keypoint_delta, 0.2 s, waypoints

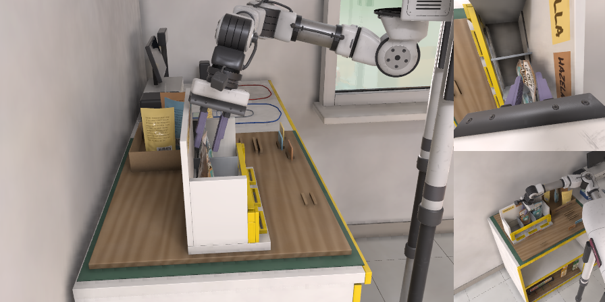R -52 362 883, -28 94 -20, -95 -30 -10, 27. Base. Camera 527, -1 40 92, 100 3 0

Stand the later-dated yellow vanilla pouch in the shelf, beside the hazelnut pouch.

R498450522502500500502501500 B499500500
